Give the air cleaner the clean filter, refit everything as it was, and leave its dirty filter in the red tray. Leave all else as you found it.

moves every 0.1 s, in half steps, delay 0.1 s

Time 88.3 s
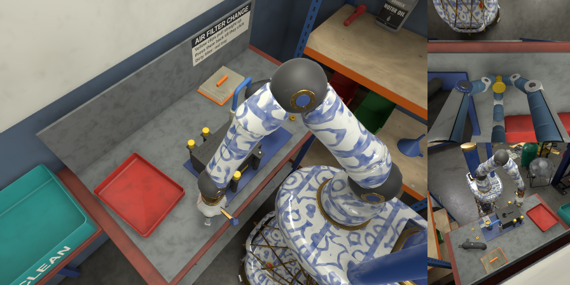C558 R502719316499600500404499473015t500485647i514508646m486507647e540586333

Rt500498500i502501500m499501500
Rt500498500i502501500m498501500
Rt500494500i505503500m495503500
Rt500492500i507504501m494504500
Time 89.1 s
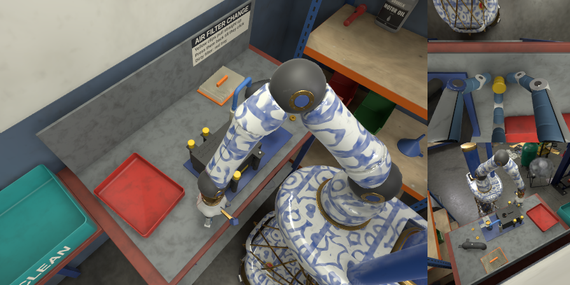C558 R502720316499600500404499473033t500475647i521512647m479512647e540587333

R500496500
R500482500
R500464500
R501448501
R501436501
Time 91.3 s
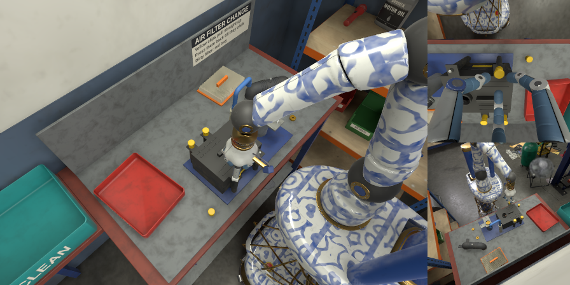C558 R521679338499600501404500473033t500475647i521512647m479512647e582563328

R503542497
R501548499
R501542501e477514533
R500524500
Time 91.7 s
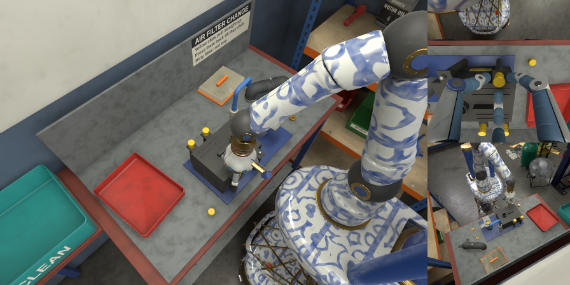C558 R521688337500600500404500472033t500475647i521512647m479512647e576566334

hold
hold
Rt500503500i497499500m503499500
R501500501t500506500i495497500m505498500
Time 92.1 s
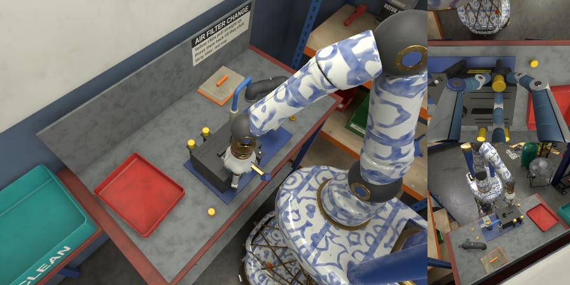C558 R521689337499600500404499472033t500475647i521512647m479512647e576566335

Rm505497500
Rt500506500i495497500m505497500
Rt500506500i495497500m505497500
Rt500506500i495497500m505497500
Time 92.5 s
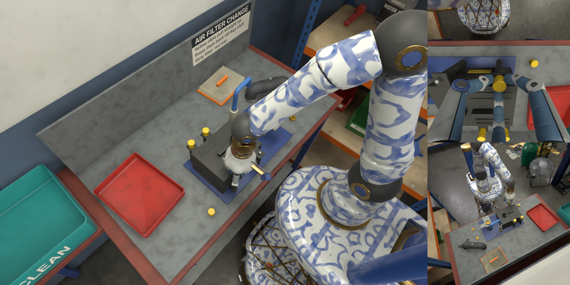C558 R521689337499600500404499472019t500483647i516509647m485509647e576566335

Rt500506500i499500500m505497500
Rt500503498i495497497m504498498
Rt500508496i489493494m510494494
Rt500511494i484491491m513492491
R500498500i485492492m513493492
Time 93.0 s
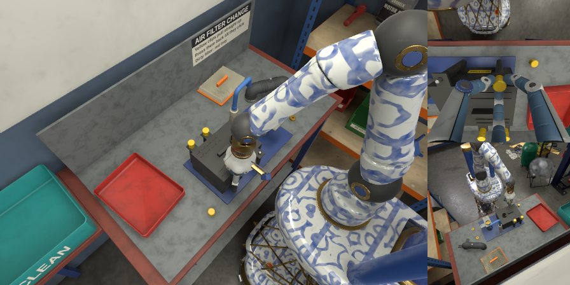C558 R521689337499600500404499473015t500485647i515508647m487507647e576566335

R500488500m512494493
R500476500t500510495
R500470500t500511494i484491491m514492492
R500474500t500510495i486492492m512493493
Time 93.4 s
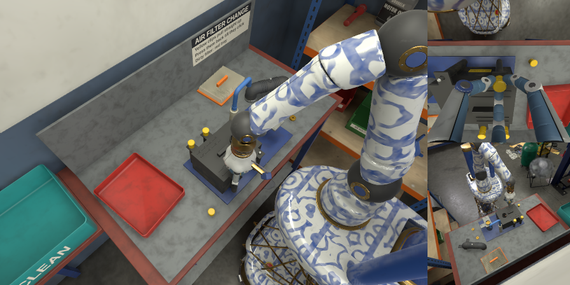C558 R521686337499600501404499473014t500486647i514508647m487508646e578565332

R500486500
R500496500
hold
hold
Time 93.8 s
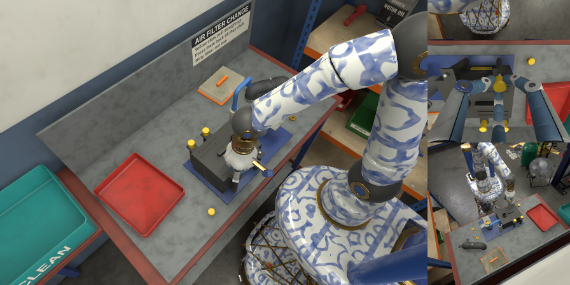C558 R521684337499600501404499473014t500486646i514508647m487507646e580564331

R487500485
R468504467
R450520451
R440536438
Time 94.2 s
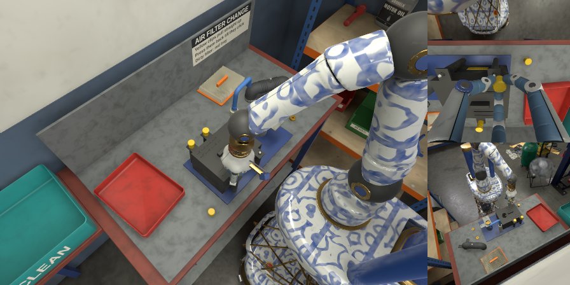C558 R517684333499600501404500473014t500486646i514508647m487507646e574566333

R434544433i485491492m514493493
R432546432501500501500t500511494i484490491m516492491
R435552434t500513493i482489489m517491490
R441560437i481489489m518491489
